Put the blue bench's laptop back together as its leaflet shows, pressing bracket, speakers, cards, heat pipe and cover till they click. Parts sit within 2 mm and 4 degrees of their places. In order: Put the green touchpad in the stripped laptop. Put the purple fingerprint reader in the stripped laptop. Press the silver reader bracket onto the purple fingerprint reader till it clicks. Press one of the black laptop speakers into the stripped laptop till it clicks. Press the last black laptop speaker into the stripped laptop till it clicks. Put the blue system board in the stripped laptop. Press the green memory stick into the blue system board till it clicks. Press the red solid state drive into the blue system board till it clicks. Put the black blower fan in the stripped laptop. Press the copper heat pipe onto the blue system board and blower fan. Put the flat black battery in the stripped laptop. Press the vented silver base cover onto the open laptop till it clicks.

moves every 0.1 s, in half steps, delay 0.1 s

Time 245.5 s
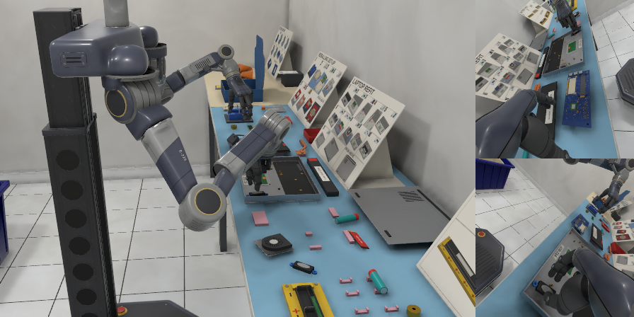C521 R514645570500600499475501597024t515527625i524566625m506566626r490540566l479539560e481624490 L502629701500600500442500582096t515509624i523397625m507397625r490459566l478461559e427605693

L498498498
hold
R498500496 L498496496
R498500494
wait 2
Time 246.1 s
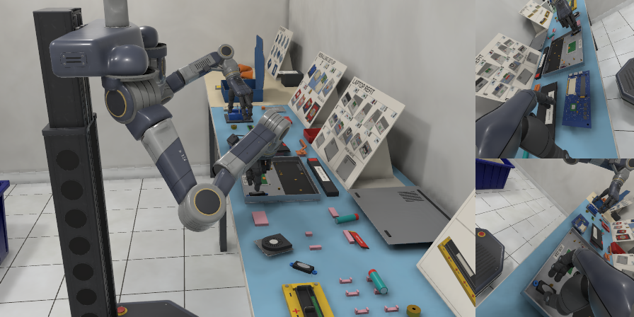C521 R514645570500600499475501597024t515527625i524566625m506566626r490540566l479539560e480624490 L502628700500600500442500582096t515509624i523397625m507397625r490459566l478461559e427605693

R496504500496502500500t500502500i500499500m500498500
R494510500494504498500t500504499m500498499l500500499
R492516498492504498500t500509498i500496499m500496498r500500497l500500497
R492520498494504498500t500501500i500498500m500499500r499500500l501500500
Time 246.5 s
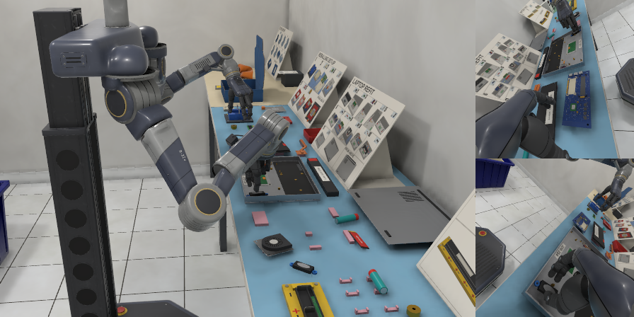C521 R513646570501600497476503597022t515529624i524566625m506565625r490540566l479539560e480624490 L502629700500600500442500582096t515509624i523397625m507397625r490459566l478461559e427605693

R496522500496502498500t500498501m500501501r500500501l500500501
R498518498
R498510498
hold
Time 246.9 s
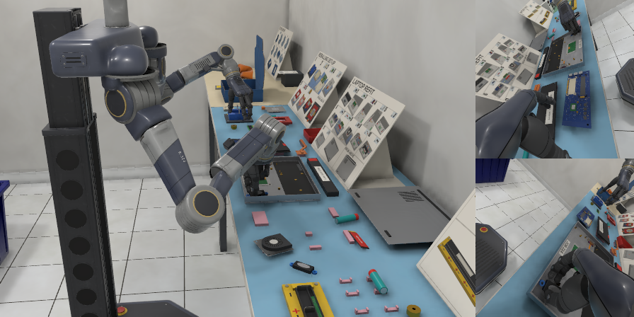C521 R512651570502600493478507597019t515530624i524564625m506564625r490540566l478539560e479625491 L502628700500600500442500582096t515509624i523397625m507397625r490459566l478461559e427605693

Ri500496500m500496500 L500498498
Ri500495500m500495500
Ri500495500m500495500
Ri500495500m500495500
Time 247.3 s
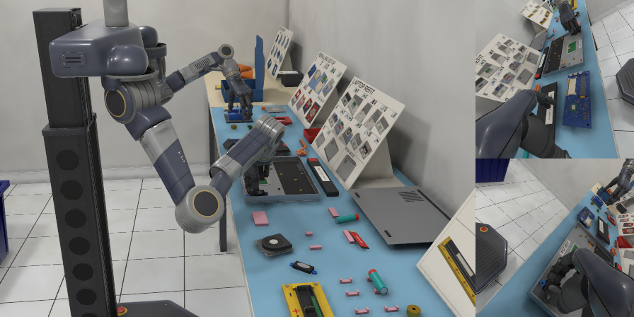C521 R512651570502600493478507597015t515530624i524560625m506561626r490540566l478539560e479625491 L502628700500600500442500582096t515509624i523397625m507397625r490459566l478461559e427605693

Ri500497500m500499500
Rt500504499i500499499m500498499r500500499
Rt501508498i499498499m500497498r500500497l501500497
Ri499497499
Rm500496498r500500497
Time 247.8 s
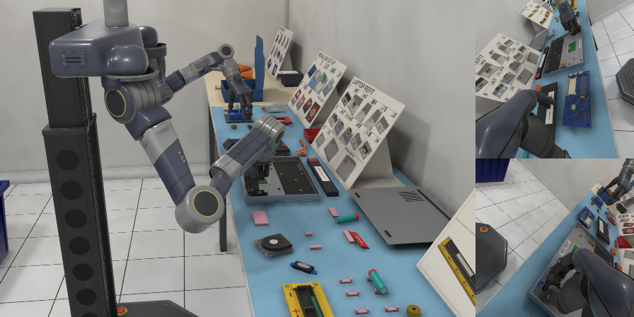C521 R512651570502600493478507597013t515531624i524559626m506559626r490540564l479539557e479625491 L502628700500600500442500582096t515509624i523397625m507397625r490459566l478461559e427605693

Rl500500498
R498504498504500502500t500504499i500499499m500499499l500500499
R498504496506498502500t500501500i500504500m500503500r500500502l500500502
R498502496508498502500t500497500i500507500m500506500r500501503
R498500496508500502500i500507500m500506500r500501503
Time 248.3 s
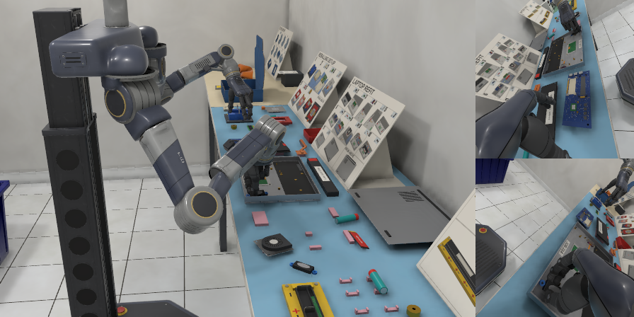C521 R512651570501600495478505597014t515531624i524560625m507560625r490540563l479539556e478626490 L502628700500600500442500582096t515509624i523397625m507397625r490459566l478461559e427605693

R500500498508500504500t500496501i500504500r500500502l500500502
R500500498508498502500
hold
hold
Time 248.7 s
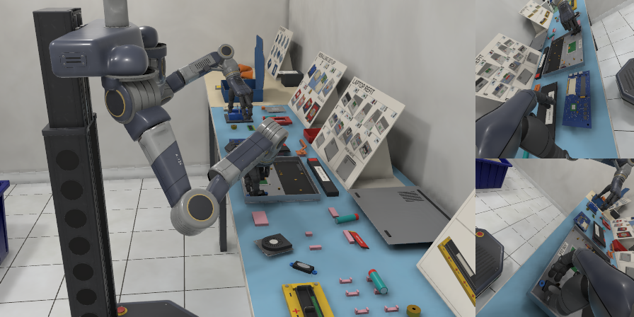C521 R512650570500600501477499597024t515527624i524566625m507566625r491540566l479539559e476627490 L502628700500600500442500582096t515509624i523397625m507397625r490459566l478461559e427605693

R498504496
R498508496
Rt500501500
hold
